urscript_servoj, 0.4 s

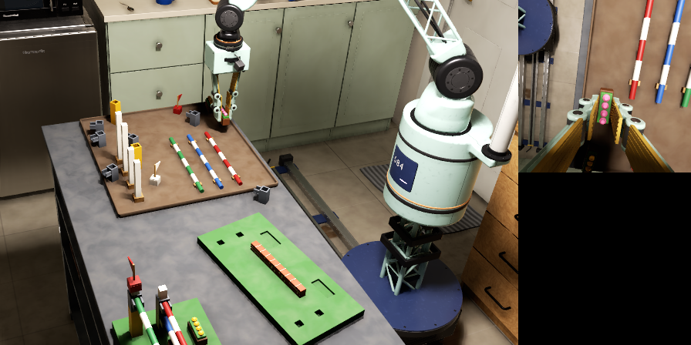R joints 27 37 113 0 30 -116, 659 -315 76, 1 -1 -100, 100 0 1, 23. Torso joints 155. Base. Camera 1380 1344 1122, -38 -72 -58, -91 41 9
servoj([0.4627, 0.6388, 1.9721, -0.0058, 0.5232, -2.0324])
rq_move(222)
set_torso([0.155])
set_base([0.000, 0.000, 0.0000])

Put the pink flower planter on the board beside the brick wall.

servoj([0.3685, 0.5659, 2.0126, 0.0183, 0.5585, -1.9749])
rq_move(241)
set_base([0.000, 0.000, -0.0002])
